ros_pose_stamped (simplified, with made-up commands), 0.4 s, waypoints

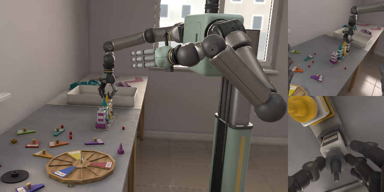R 484 -545 135, 1 -1 -100, 82 -57 1, 25, tips 0 -23 144, 23 29 147, 0 20 151, -23 29 146. L 379 224 463, 33 -93 -16, -94 -34 4, 126, tips 0 76 145, 23 -74 147, 0 -74 147, -23 -74 147. Base. Camera 630 1355 585, -19 -95 -23, -98 19 4
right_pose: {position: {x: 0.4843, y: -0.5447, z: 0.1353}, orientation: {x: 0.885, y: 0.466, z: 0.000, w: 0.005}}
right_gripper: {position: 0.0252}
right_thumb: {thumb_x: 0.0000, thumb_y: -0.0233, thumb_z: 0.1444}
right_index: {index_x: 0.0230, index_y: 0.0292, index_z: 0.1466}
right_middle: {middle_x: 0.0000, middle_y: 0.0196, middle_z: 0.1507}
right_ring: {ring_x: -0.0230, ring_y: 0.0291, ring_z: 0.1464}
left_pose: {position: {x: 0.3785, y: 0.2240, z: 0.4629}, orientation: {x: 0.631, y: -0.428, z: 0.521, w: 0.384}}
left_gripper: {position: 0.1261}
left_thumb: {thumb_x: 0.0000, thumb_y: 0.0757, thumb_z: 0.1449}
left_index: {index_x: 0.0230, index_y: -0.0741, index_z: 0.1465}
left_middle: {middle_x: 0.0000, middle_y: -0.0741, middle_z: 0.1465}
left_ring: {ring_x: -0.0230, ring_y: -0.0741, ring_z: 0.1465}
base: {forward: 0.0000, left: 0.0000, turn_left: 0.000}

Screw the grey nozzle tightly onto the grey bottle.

right_pose: {position: {x: 0.4841, y: -0.5446, z: 0.1352}, orientation: {x: 0.924, y: 0.382, z: 0.001, w: 0.006}}
right_gripper: {position: 0.0105}
right_thumb: {thumb_x: 0.0000, thumb_y: -0.0091, thumb_z: 0.1394}
right_index: {index_x: 0.0230, index_y: 0.0290, index_z: 0.1468}
right_middle: {middle_x: 0.0000, middle_y: -0.0002, middle_z: 0.1440}
right_ring: {ring_x: -0.0230, ring_y: 0.0291, ring_z: 0.1471}
left_pose: {position: {x: 0.3786, y: 0.2241, z: 0.4628}, orientation: {x: 0.630, y: -0.428, z: 0.521, w: 0.384}}
base: {forward: 0.0000, left: 0.0001, turn_left: 0.000}
